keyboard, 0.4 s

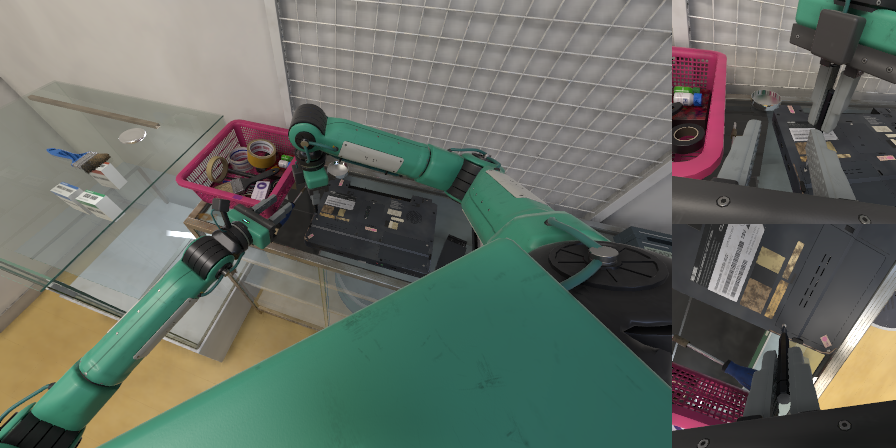R -55 511 452, 0 100 0, 31 0 -95, 9. L -141 491 413, 54 17 82, 84 0 -55, 40. Camera 644, 0 81 58, 100 0 0

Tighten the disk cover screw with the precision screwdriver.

R> a1 e6 x9
